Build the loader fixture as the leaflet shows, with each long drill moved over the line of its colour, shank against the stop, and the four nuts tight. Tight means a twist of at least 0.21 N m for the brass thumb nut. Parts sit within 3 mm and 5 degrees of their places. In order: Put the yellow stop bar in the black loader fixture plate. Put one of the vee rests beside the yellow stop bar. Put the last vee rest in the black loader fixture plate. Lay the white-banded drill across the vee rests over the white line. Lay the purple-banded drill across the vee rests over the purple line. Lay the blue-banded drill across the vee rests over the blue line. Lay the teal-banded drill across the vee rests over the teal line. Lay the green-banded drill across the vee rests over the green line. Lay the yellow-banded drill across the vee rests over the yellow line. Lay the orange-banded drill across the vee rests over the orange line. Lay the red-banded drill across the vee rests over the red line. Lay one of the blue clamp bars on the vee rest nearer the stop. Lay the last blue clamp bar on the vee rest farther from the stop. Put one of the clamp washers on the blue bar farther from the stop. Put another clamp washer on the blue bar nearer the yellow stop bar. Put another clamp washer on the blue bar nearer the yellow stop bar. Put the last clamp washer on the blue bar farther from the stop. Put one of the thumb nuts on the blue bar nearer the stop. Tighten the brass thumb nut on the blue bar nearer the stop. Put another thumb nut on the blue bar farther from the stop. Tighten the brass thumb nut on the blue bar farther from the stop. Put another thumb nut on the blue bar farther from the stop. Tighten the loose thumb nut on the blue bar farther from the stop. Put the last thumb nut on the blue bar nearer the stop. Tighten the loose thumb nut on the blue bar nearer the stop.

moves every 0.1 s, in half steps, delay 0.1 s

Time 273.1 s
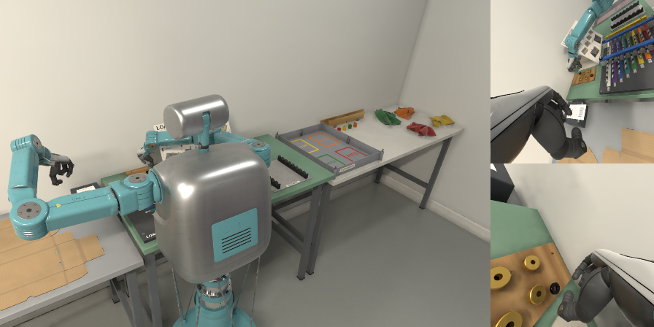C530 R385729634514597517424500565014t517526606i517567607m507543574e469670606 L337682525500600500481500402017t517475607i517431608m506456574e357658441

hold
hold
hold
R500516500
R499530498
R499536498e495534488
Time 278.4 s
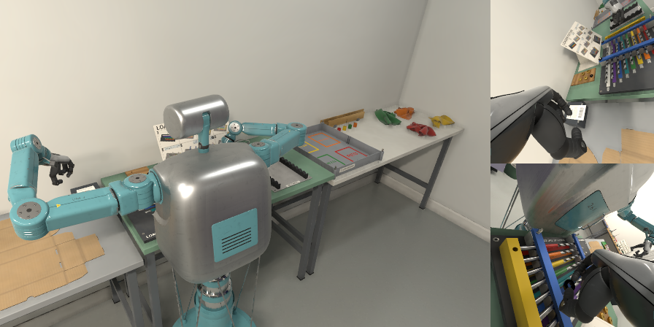C530 R477711600480597511452500412008t517530607i518563608m506544565e565663610 L337682525500600500480500402017t517475607i517431608m506456574e357658441

R510504496t500501499i500497499m500500501
Rm500500502
hold
Rm500499502
B499500500
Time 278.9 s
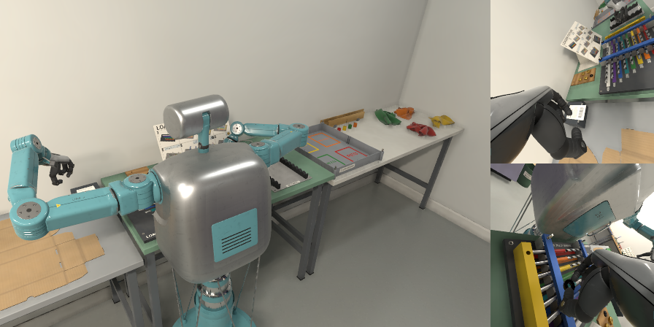C530 R480712599480598510458501409008t518530607i518563608m506544566e567663609 L337682525500600500480500402017t517475607i517431608m506456574e357658441

B491501500
B477504500
B462508500
R502496493501500502500 B452510500
B448510500
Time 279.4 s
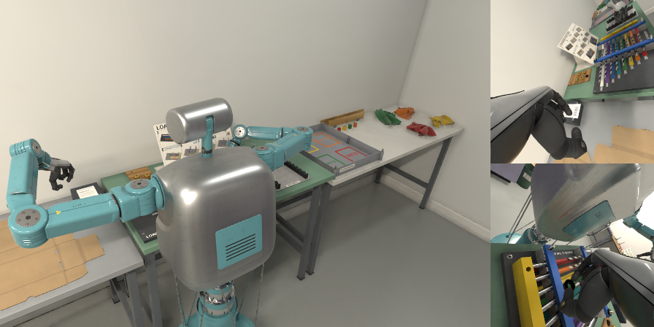C530 R485712588480598510457501410008t518530607i518563608m506543567e570664601 L342682514500600500480500402017t517475607i517431608m506456574e360658433

B452509500
B461508500
B476505500
hold
hold
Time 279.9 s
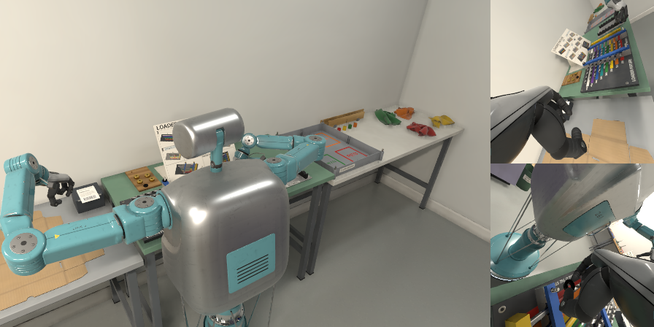C530 R493712568480597511457501410008t518530607i518563608m506543567e579663579 L350682494500600501480501402017t517475607i517431608m506456574e369658411

hold
hold
hold
hold
hold
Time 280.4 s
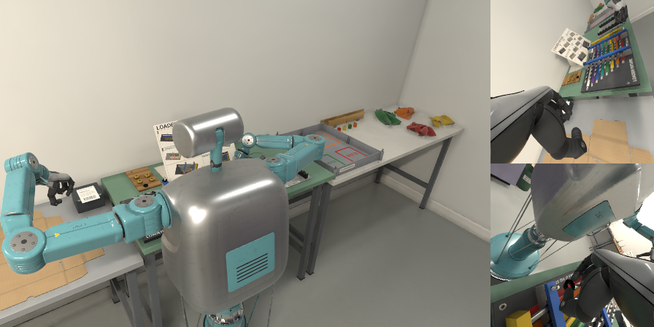C530 R492712569480597510457501410008t518530607i518563608m506543567e579663580 L350682495500600500480500402017t517475607i517431608m506456574e369658412

hold
R500512497
R502524496
R502526496
R502520496
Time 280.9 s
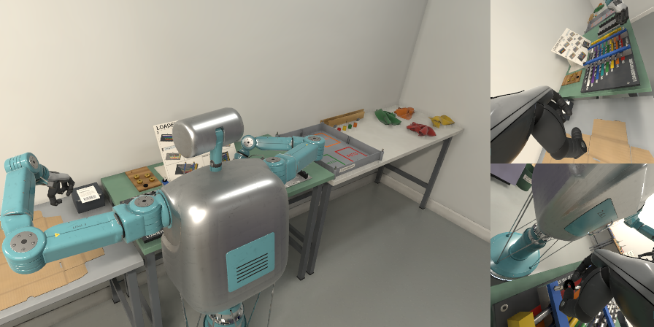C530 R493715569480597510457501410008t518530607i518563608m506543567e579664580 L350682495500600500480500402017t517475607i517431608m506456574e369658411

hold
R502504499
hold
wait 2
R498506504
R497514505
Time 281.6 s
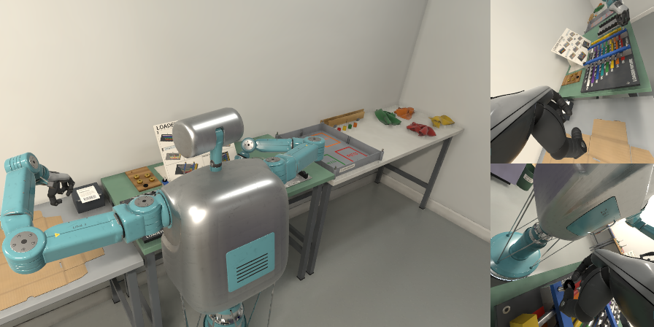C530 R493717568480597510457501410008t518530607i518563608m506543567e580665579 L350682495500600500480500402017t517475607i517431608m506456574e369658411

R498518504
R500518500
R500522500
R500526500
R500518500
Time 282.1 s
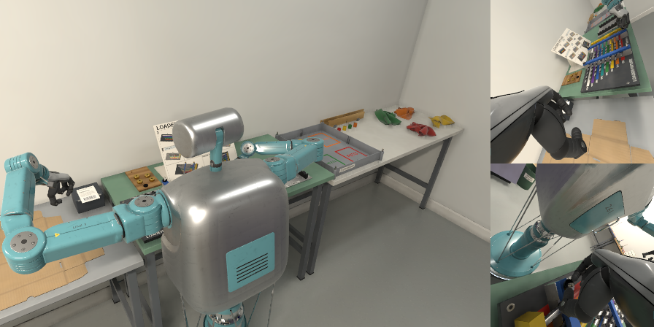C530 R493723569480597510457501410008t518530607i518563608m506543567e579666580 L350682495500600500480500402017t517475607i517431608m506456574e369658411

hold
hold
Ri500498499 L513516536500494500500
Rt500501500i500499500 L526532573500490500500
Rt500499500i500501500 L533542593500488500500
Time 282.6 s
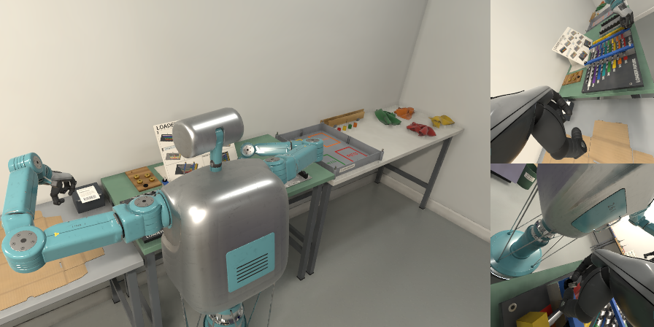C530 R492724569480597510457501410008t518530607i518563608m506543567e579667580 L352684500500600500483500401017t517475607i517431608m506456574e369658412

R500498500t500498500i500502500 L534544597500486500500
R500480500t500497501i500503500 L537544598500486500500
R501458504498502501500t499495500i499505500m500500501 L537544600501486502500
R512450516499512498500t499497500m500500504 L535544599501484502500
R521450530497524497500t500498499m500500505 L535544599501484502500
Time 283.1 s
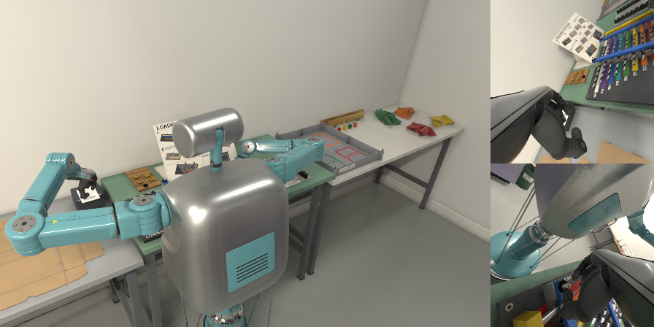C530 R493719570480597510456500410014t517526607i517567608m506543568e579666580 L361695525500600499495499400017t517475607i517431608m506456574e361661429

R526456539496534495500m500500505 L535544599503486500500e483512591
R527462543496538495500 L537544600503486500500
R528466545496538495500 L535542599501486502500
R531466545496538495500m500500501 L535544599500484500500
R531466545495536494500 L535546599500484500500
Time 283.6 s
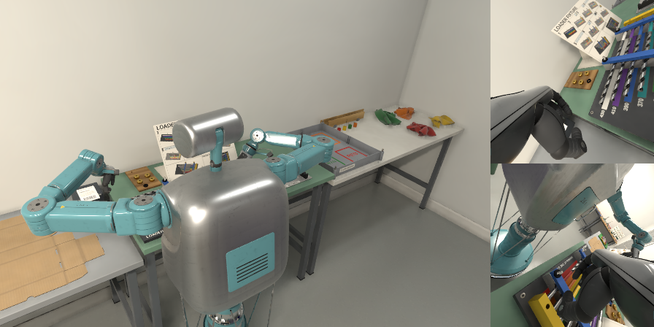C530 R500708580487598512431500428016t517525606i517568608m506543574e587661573 L370706551500600500508500400017t517475607i517431608m506456574e357665453

R529466546493536495500 L535546599501486502500
R528466545495538497500 L534544600501486502500
R529468543495538497500 L534544600501484502500
R531466545495538497500 L535544599501484502500e543516598
R529466546495536497500 L534546597501486502500
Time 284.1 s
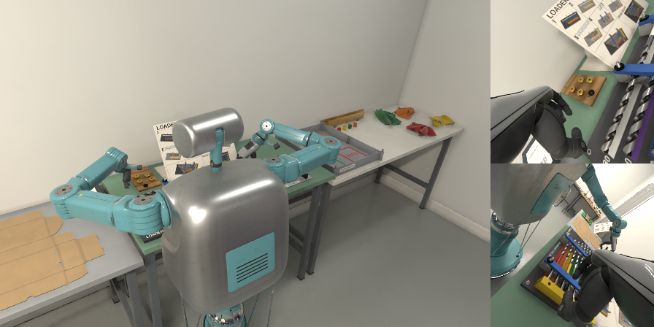C530 R508699591495599509411499455016t517525606i517568608m506543574e592659567 L379718577501600499521499402017t517475607i517431608m506456574e362671480

R529466546496536498500 L531542597501486502500
R529466546496538498500 L530542590501486502500
R531466545493538498500 L526534578501488502500
R531466545493538498500 L522528563501490502500
R529466546494538500500 L511518538
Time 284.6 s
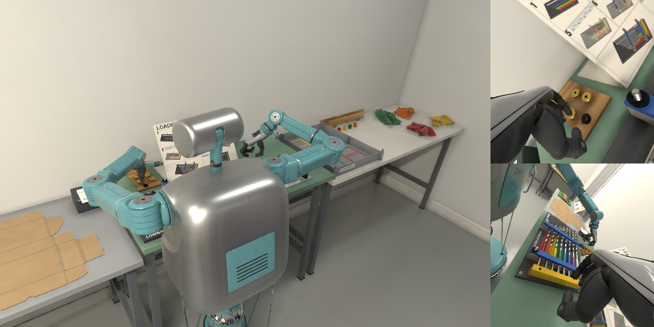C530 R516690603499600505401499487016t517525606i517568608m506543574e594658564 L388728599501600499532499405017t517475607i517431608m506456574e378675503

R528466545494536500500
R527468540494534500500
R524474534496530501500
R515484521498518501500
hold
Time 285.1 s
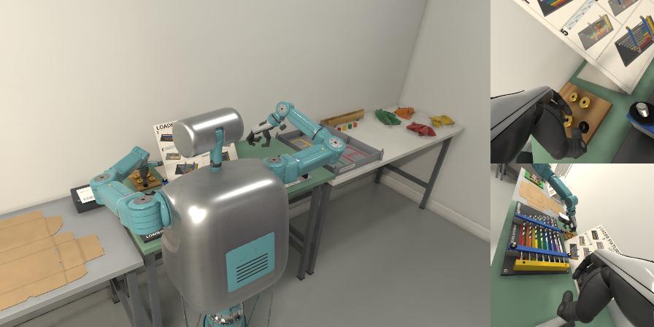C530 R523682613499600500402499517016t517525606i517568608m506543574e594658564 L388730602500600500534500406017t517475607i517431608m506456574e382676508

hold
hold
hold
L500514500
L498530501500498500500
L498536501
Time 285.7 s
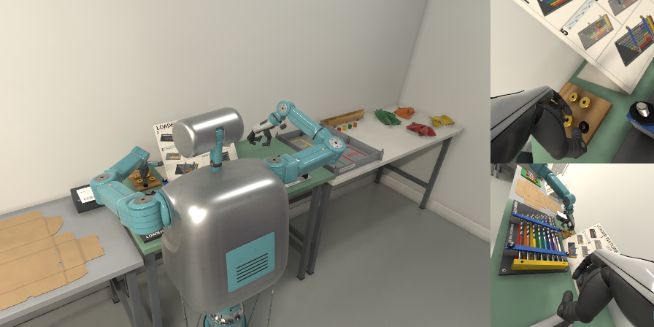C530 R523682614499600500402499518016t517525606i517568608m506543574e594657564 L388731602500600500534500406017t517475607i517431608m506456574e382677508

L500534500
L503526500
L500520500
L500512500
hold
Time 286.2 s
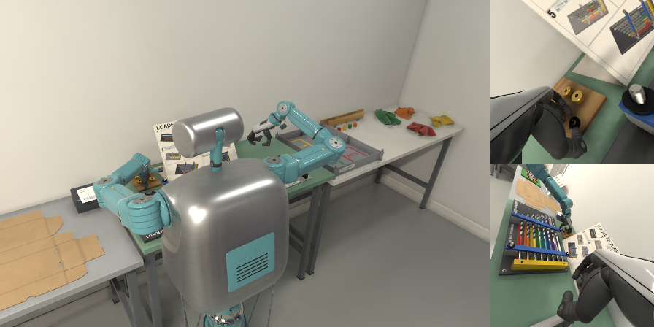C530 R523682614499600500402499518016t517525606i517568608m506543574e594658564 L388738603500600500534500406017t517475607i517431608m506456574e384681508

hold
Lt501497500i500503500
Lt501495500i501505500
Li501505500
Li501505500
Lt500498499i500505500
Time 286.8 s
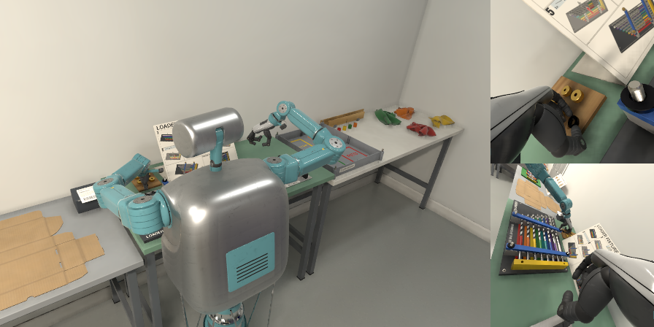C530 R523682614499600500402499518016t517525606i517568608m506543574e594658564 L388739603500600500534500406011t517471607i518435608m506456574e384681508

Lt500502499i500501499
Lt500500498i500502498m500500498
Lt500499498m500500497
Lt500496499i500503499
Lm500500497
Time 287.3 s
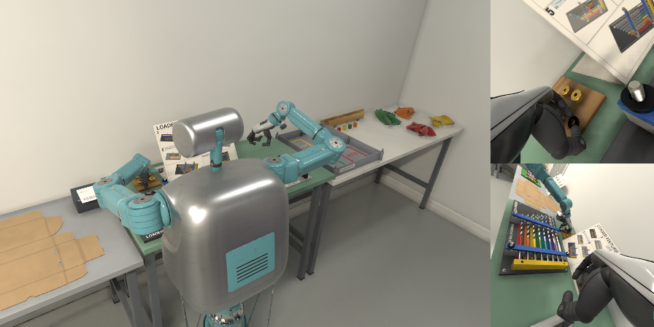C530 R523682614499600500402499518016t517525606i517568608m506543574e594658564 L388739603500600500534500406010t517472606i518438607m506456572e384681508

Lm500500497
Lm500500497
Li501504498m500500497
Lm500500497
L503492497500502500500
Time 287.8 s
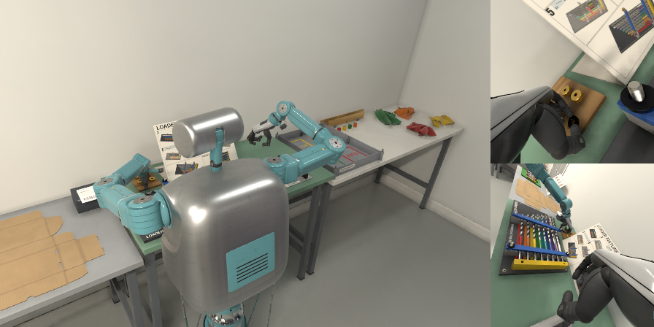C530 R523682614499600500402499518016t517525606i517568608m506543574e594657564 L388739603500600500534500406009t517470606i518437608m506456568e384681508

L508472491500506500500t500499499m500500497e483480493
L524448476500516500500
R500500500 L546434455500528500500
L562432441500536500500
L566432435498538501500
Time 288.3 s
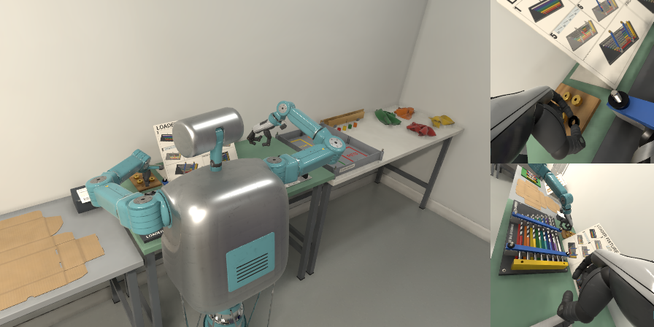C530 R523682614499600500402499518016t517525606i517568608m506543574e594657564 L394730598500600500524500403009t517470606i518437607m506456564e378677504

L568440435498540501500
L570452434499540498500e471476470
L569466433499540498500e475480471
L569480433499542498500
L570488434499542498500
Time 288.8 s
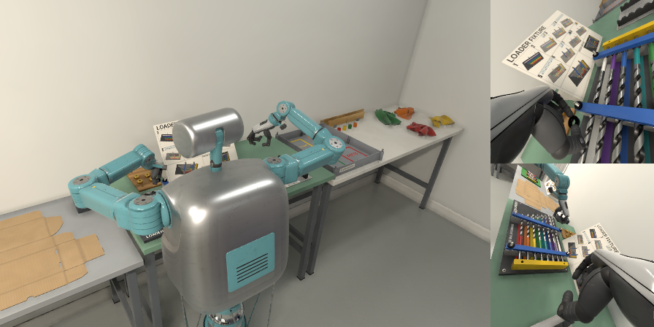C530 R523682614499600500402499518016t517525606i517568608m506543574e594658564 L411716581499600501489501401009t517470606i518437607m506456564e370671494

L570496434497542500500
L570500434497540500500
L570502434499540498500
L569500433499540498500e496500493
L567500434499542498500e499496498
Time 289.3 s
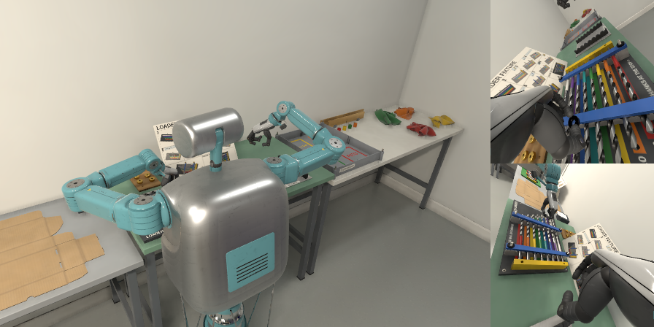C530 R523682614499600500402499518016t517525606i517568608m506543574e594658564 L429715563499600500454500411009t517470606i518437607m506456564e367672490

L568500435500542500500
L568500435500540500500
L565500438499538498500
L559504443499534498500
L543510458499526498500
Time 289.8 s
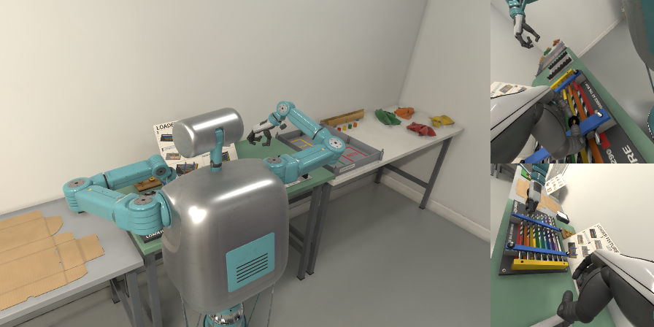C530 R523682614499600500402499518016t517525606i517568608m506543574e594658564 L446715546499600501426500433009t517470606i518437607m506456564e368672491

L523518478500514500500
L509518492
L503510497
L500504500499500498500
hold
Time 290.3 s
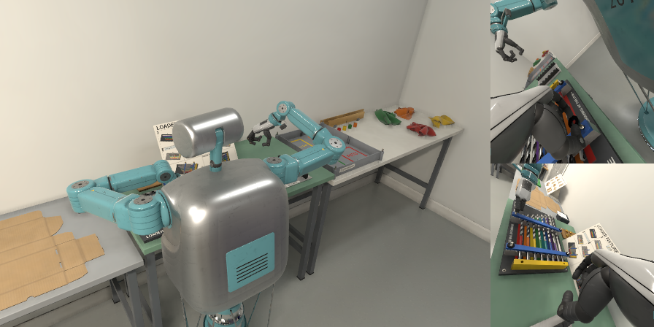C530 R523682614499600500402499518016t517525606i517568608m506543574e594658564 L453718540500600501418500443009t517470606i518437607m506456564e369675493

hold
L498506501
L497514500
L497520500
L498520501
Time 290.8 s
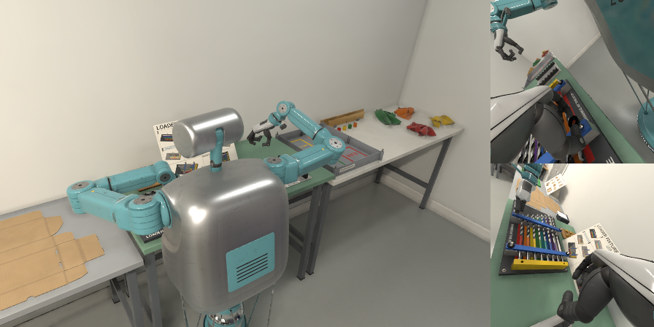C530 R523682614499600500402499518016t517525606i517568608m506543574e594658564 L452719540500600500418500443009t517470606i518437607m506456564e369676492

L500522500
L500524500
L500518500
hold
hold
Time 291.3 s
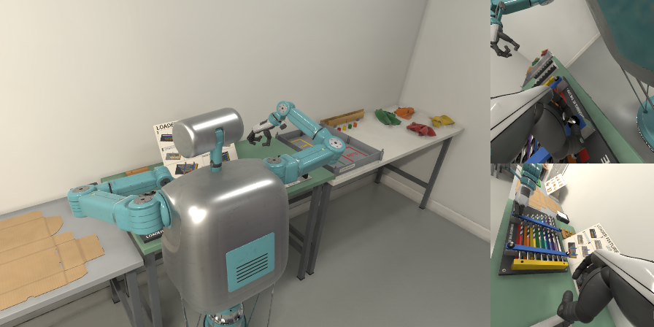C530 R523682614499600500402499518016t517525606i517568608m506543574e594658564 L452725541500600500418500443009t517470606i518437607m506456564e369679491

hold
Rt500498504i500504506m500500504
Rt501489514i501515515m499505523
Rt502475518i504528517m499528544
Rt501468513i504528510m500552545
Rt498475504i506521502m500553528
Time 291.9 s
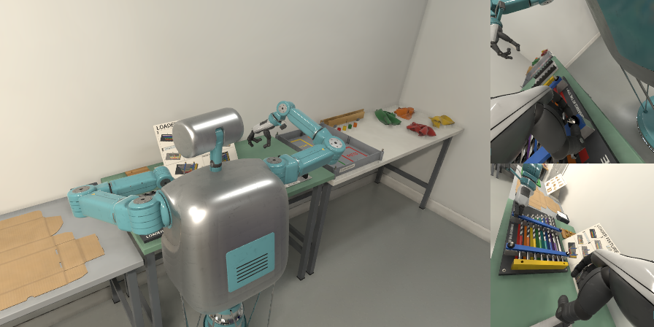C530 R523682614499600500402499518037t518514619i518584623m505548598e594658564 L452725541500600500418500443009t517470606i518437608m506456564e369679491

Rt497487499m502539508
Rt497494498i503504499m501519500
hold
hold
hold
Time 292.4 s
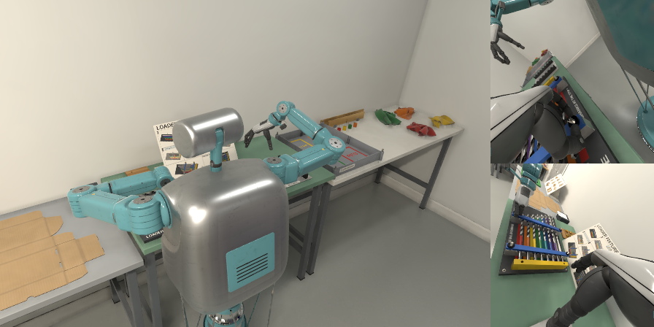C530 R523682614499600500402499518096t516488623i524605625m506605625e594658564 L452725541500600500418500443009t517470606i518437608m506456564e369679491

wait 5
Lt500499500
Li500502499
Lt500501500i500499500
hold
Lt500502500i500498500
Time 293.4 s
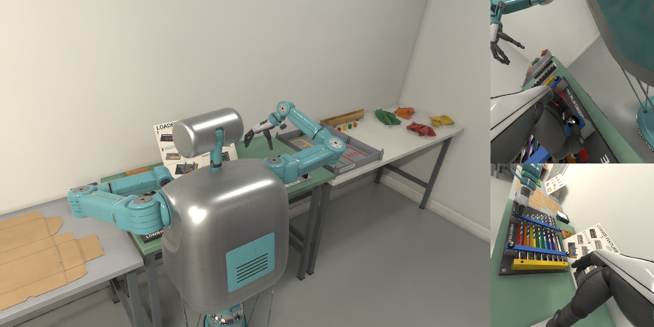C530 R523682614499600500402499518096t515488623i524605624m506606625e594658564 L452725541500600500418500443010t517470606i518436608m506456564e369679491

Lt500503501i500498500
Lt500504500i500497500
Lt500502500i500497500m500501504
Li499497500m500500506
Lm500501507
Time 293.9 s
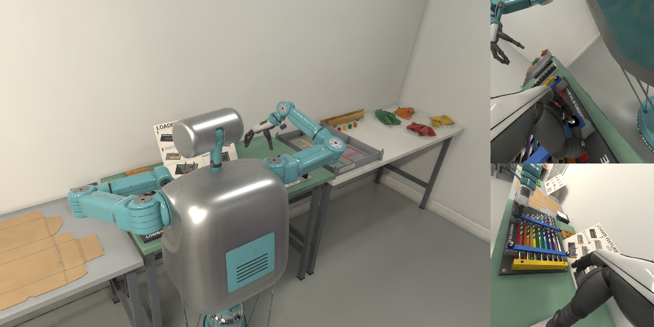C530 R523682614499600500402499518096t515488623i524605624m506606625e594658564 L452725541500600500418500443015t517474606i518433608m506456566e369679491

Lm500500506
hold
Lm500500503
L500486500
L500466500
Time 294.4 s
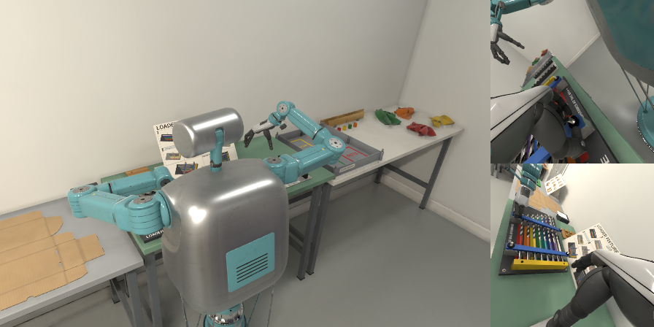C530 R523682614499600500402499518096t515488623i524605624m506606625e594658564 L452725541500600500418500443015t517474606i517431608m506457574e369679491

L479452491500496500500e484462487
L449450478500490500500
L423456466498484501500t500501500
L411462461498480501500
L407468459500480500500
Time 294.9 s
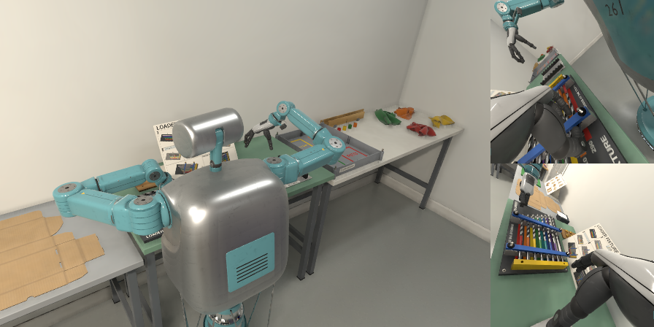C530 R523682614499600500402499518096t515488623i524605624m506606625e594658564 L441713536500600500423500436016t517475606i517431608m506457574e363671483

L405468458500480500500
L405468458498480501500
L405468458498480501500
L405468458498480501500
L405468458498478501500
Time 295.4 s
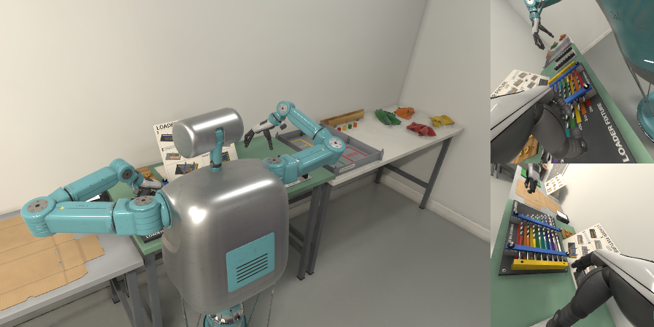C530 R523682614499600500402499518096t515488623i524605624m506606625e594658564 L416705525500600501436500423016t517475606i517431608m506457574e357665453

L404466459498478501500
L404466459500480500500
L404468459500480500500
L405468458497480500500
L405468458497478500500
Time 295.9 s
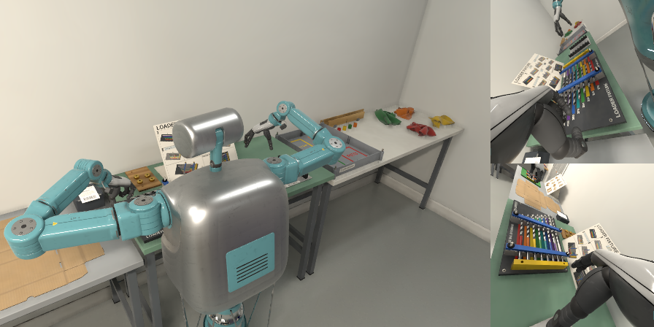C530 R523682614499600500402499518096t515488623i524605624m506606625e594658564 L391696513500600501452500412016t517475606i517431608m506457574e361661427

L405468458498478501500
L405468458498480501500
L405466461500480500500
L408468461500480500500
L413470461498480501500
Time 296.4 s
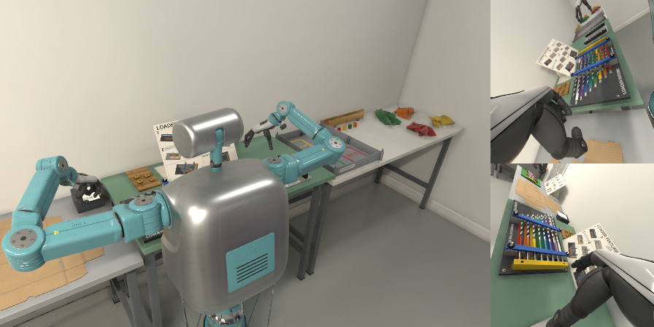C530 R523682614499600500402499518096t515488623i524605624m506606625e594658564 L366687503500600500469500405016t517475606i517431608m506457574e368658414

L422474465498482501500
L434478473498486501500
L457486481498490501500
L482494492
hold
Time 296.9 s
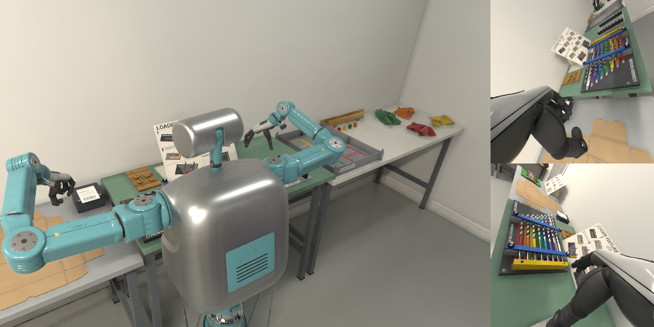C530 R523682614499600500402499518096t515488623i524605624m506606625e594658564 L350682495500600500481500402016t517475606i517431608m506457574e369658411

L500500500
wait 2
B502501500
B511506500
B524514500
B536521500
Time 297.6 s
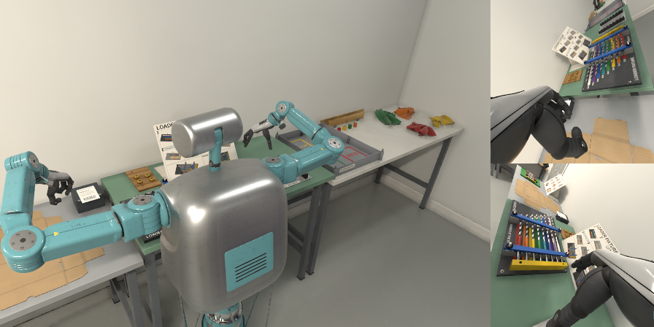C530 R521682615499600501402499518096t515488623i524605624m506606625e592658565 L348681496499600500481499402016t517475606i517431608m506457574e368658412

B542525501
B541525501
B533520500
B520512500
hold
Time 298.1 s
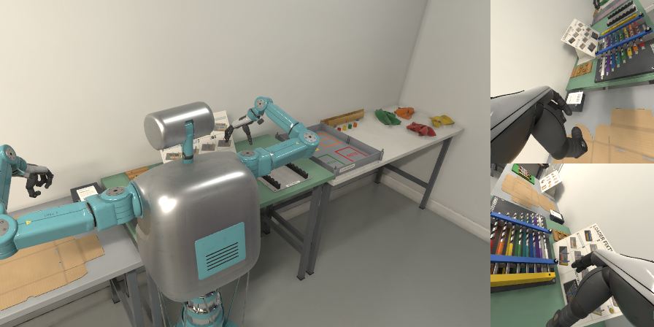C530 R498682625500600500402500518096t515488623i524605624m506606625e571658575 L325682507500600499481499402016t517475606i517431608m506457574e346658422

hold
hold
hold
hold
R500500500
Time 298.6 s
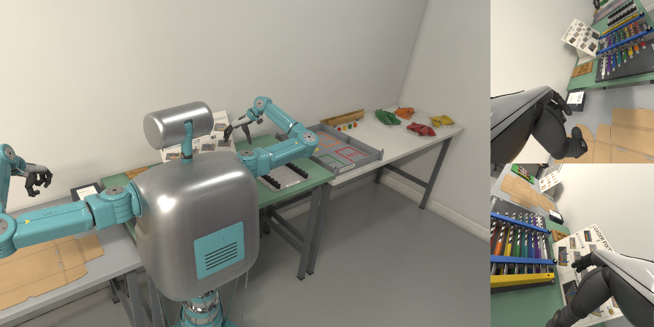C530 R498682625499600500402499518096t515488623i524605624m506606625e569658576 L325682507500600499482499402016t517475606i517431608m506457574e345658423

hold
hold
hold
hold
R475500480500508500500
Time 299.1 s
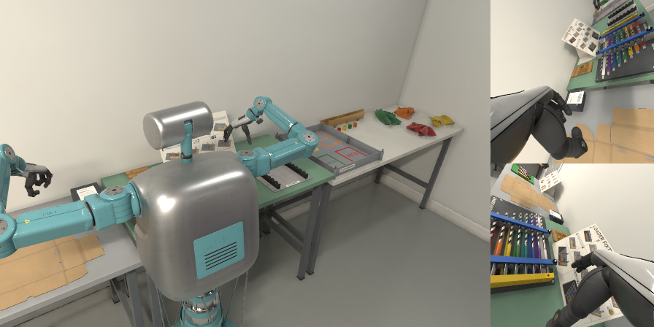C530 R498682625499600500402499518096t515488623i524605624m506606625e569658576 L325682507499600499482499402016t517475606i517431608m506457574e345658423

R445500461500516500500
R422500443500522500500
R411500434500526500500
R407500429500528500500
R406500431498528501500
